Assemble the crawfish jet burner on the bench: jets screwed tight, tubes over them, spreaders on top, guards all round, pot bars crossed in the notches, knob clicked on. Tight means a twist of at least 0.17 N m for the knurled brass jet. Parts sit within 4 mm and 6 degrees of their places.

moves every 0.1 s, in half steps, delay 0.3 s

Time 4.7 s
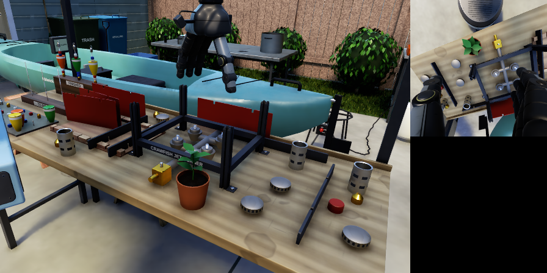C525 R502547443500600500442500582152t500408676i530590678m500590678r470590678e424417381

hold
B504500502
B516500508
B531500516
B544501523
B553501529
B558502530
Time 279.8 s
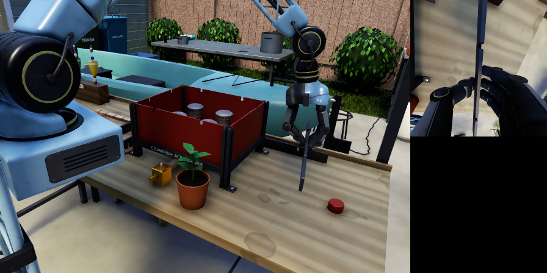C525 R573586448515599493595484473001t500487675i530511677m500511678r470511678e472448459

R450424554499474504500
R446438557498472506500
R443452560498468506500e450470485
R440468563500466504500e456474487
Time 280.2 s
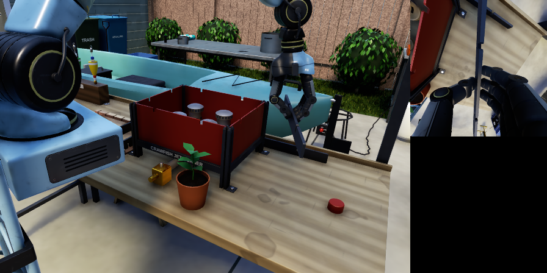C525 R563571458515599495598485490001t500487675i530511677m500511678r470511678e457436454

R435482565500466504500e460478487
R431490568501464503500
R431496568499464502500
R431498568501464503500
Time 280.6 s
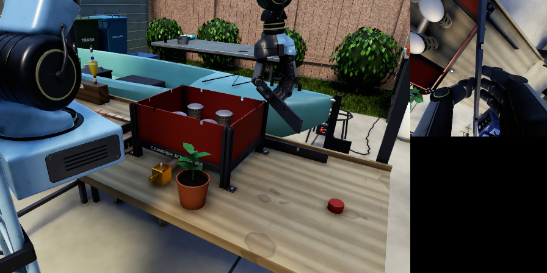C525 R550564471512599499598488514001t500487675i530511677m500511678r470511678e447430451

R433498569501464503500
R434498567501462503500
R431498568501462503500
R429498569502464501500e474496501
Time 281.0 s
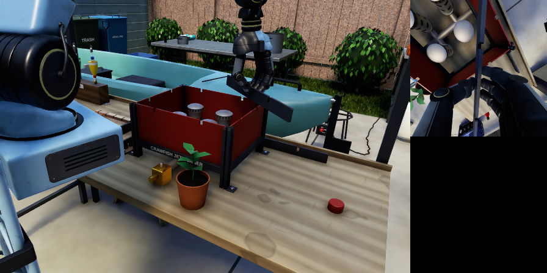C525 R534564488511599503589489544001t500487675i530511677m500511678r470511678e441427448

R431496568502464501500
R432498566502464501500
R436500566503464499500
R441506559503468499500
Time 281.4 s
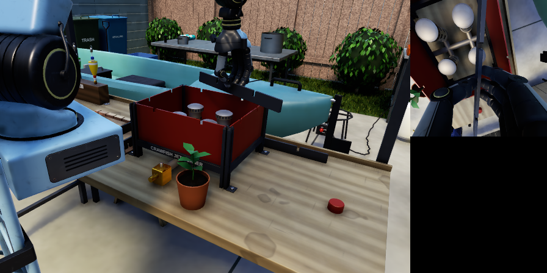C525 R521565502509599506576489564001t500487675i530511677m500511678r470511678e436426448

R447512550501472498500
R460518538500478500500
R472520528502484501500
R486518514
